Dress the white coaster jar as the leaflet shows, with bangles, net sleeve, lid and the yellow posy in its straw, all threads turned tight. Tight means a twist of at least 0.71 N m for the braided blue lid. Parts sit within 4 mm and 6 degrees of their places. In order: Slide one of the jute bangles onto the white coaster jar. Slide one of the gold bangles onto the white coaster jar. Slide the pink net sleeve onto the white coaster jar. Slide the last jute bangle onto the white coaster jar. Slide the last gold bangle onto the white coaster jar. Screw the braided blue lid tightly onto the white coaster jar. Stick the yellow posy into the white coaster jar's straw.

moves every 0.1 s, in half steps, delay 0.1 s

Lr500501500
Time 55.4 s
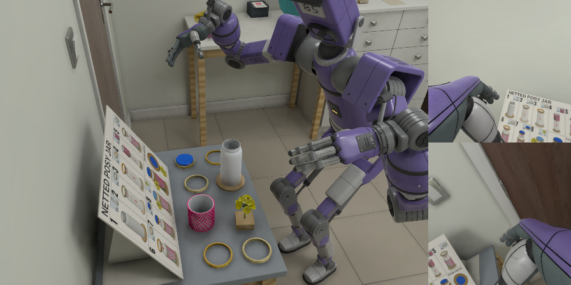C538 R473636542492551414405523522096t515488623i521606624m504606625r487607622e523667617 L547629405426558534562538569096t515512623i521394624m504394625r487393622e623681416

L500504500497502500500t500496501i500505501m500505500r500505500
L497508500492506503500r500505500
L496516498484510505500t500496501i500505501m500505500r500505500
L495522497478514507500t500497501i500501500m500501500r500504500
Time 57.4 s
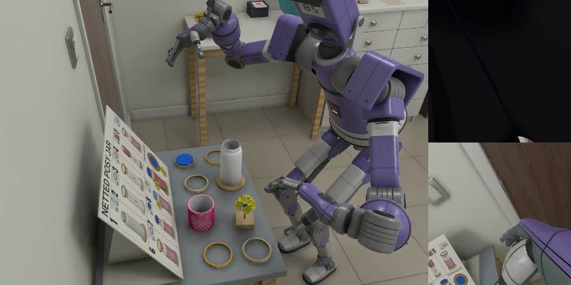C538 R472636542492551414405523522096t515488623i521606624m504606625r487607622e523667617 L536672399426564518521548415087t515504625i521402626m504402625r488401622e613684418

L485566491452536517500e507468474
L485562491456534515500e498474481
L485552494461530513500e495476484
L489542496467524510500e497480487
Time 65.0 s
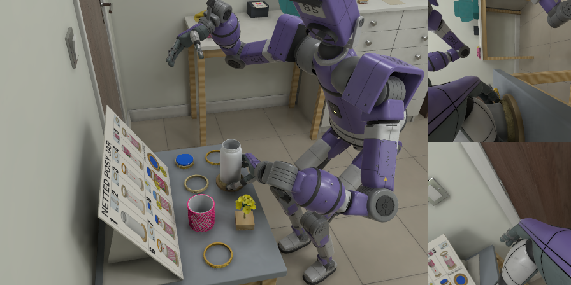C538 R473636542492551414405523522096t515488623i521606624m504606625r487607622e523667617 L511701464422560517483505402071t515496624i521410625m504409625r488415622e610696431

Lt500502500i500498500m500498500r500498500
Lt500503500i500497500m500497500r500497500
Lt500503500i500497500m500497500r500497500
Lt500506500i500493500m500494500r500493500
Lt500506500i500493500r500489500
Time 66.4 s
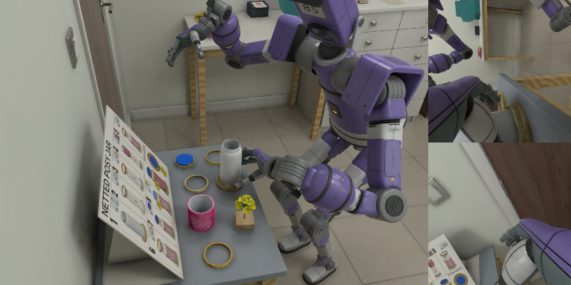C538 R473636542492551414405523522096t515488623i521606624m504606625r487607622e523667617 L520693462421560515485505401088t515505624i521401625m504402625r488401622e617693427

L553420441500494500500e537464466
L534420420501494502500
L516426404501496502500
L498436394500496500500
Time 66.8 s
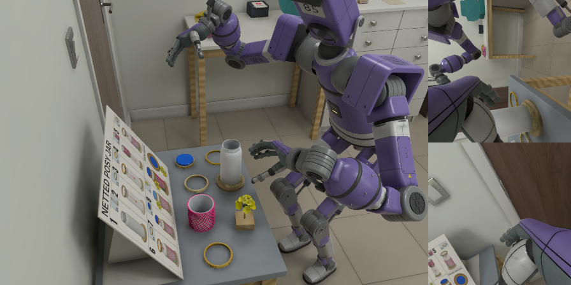C538 R473636542492551414405523522096t515488623i521606624m504606625r487607622e523667617 L528676446420559512489505401088t515505624i521401625m504402625r488401622e622685419

L485446390500494500500
L474458386500494500500
L466470382500494500500
L458492383500492500500
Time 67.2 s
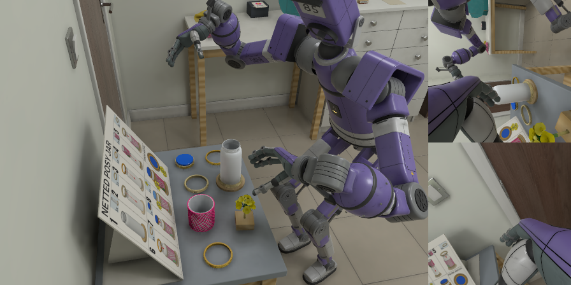C538 R473636542492551414405523522096t515488623i521606624m504606625r487607622e523667617 L523667422420559509492505400088t515505624i521401625m504402625r488401622e615676412

L453512389498492501500
L448540398498492501500
L446564412498492501500
L452582439500492500500
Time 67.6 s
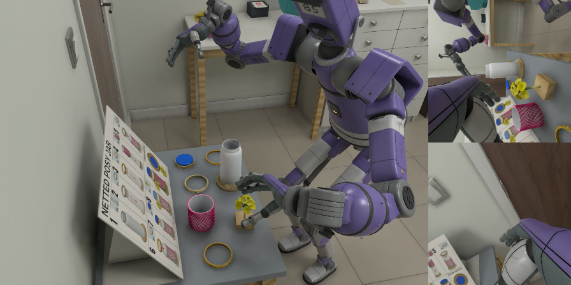C538 R473636542492551414405523522096t515488623i521606624m504606625r487607622e523667617 L513674400419558506497506400088t515505624i521401625m504402625r488401622e603672411

L462584461
L474570483497494500500
L483550495
L493530501
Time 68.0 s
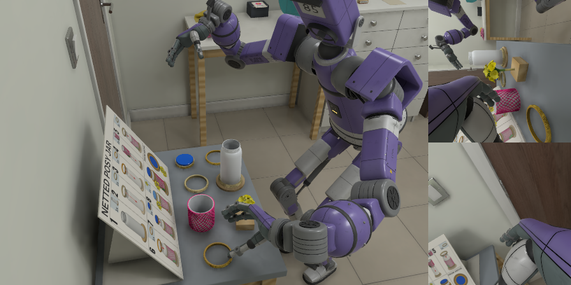C538 R473636542492551414405523522096t515488623i521606624m504606625r487607622e523667617 L507688395419558503500506400088t515505624i521401625m504402625r488401622e598674413

hold
hold
hold
L492510499t500497501i500503501r500502500
L483522501t500493501i500505501m500502500
